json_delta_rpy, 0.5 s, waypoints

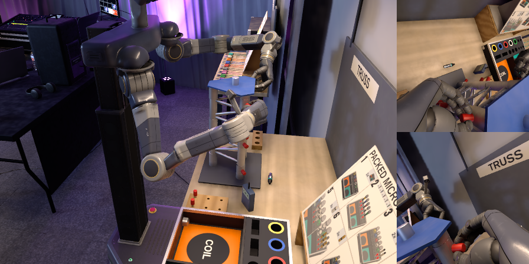R 464 -118 358, -32 88 -36, 87 43 25, 6, tips 15 37 124, 24 60 125, 7 56 125, -10 43 56, -22 42 51. L 466 94 363, -71 -61 -34, -63 33 71, 7, tips 15 -35 124, 24 -57 125, 6 -58 126, -10 -42 56, -22 -42 51. Base. Camera 497 -1200 861, -17 85 -49, 98 19 -2

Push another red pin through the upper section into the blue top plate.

{"right": {"position": {"x": -1.0, "y": 2.3, "z": 0.3}, "grip": 0.00, "thumb": {"thumb_x": 1.9, "thumb_y": 7.8, "thumb_z": -2.6}, "index": {"index_x": -1.3, "index_y": -7.0, "index_z": -2.2}, "middle": {"middle_x": -1.0, "middle_y": -2.0, "middle_z": -1.0}, "ring": {"ring_x": -0.3, "ring_y": -0.5, "ring_z": 0.1}, "little": {"little_x": 0.7, "little_y": -0.8, "little_z": 0.7}}, "left": {"position": {"x": -1.4, "y": -1.7, "z": 0.4}, "rotation": {"roll": -0.1, "pitch": 0.0, "yaw": 0.1}, "grip": 0.00, "thumb": {"thumb_x": 0.9, "thumb_y": -9.4, "thumb_z": -2.8}, "index": {"index_x": -1.4, "index_y": 5.0, "index_z": -1.5}, "middle": {"middle_x": -0.7, "middle_y": 5.5, "middle_z": -2.3}, "ring": {"ring_x": -0.4, "ring_y": 0.5, "ring_z": 0.4}, "little": {"little_x": 0.3, "little_y": 0.0, "little_z": -0.1}}, "base": {"forward": -0.1, "left": -0.1, "turn_left": 0.0}}
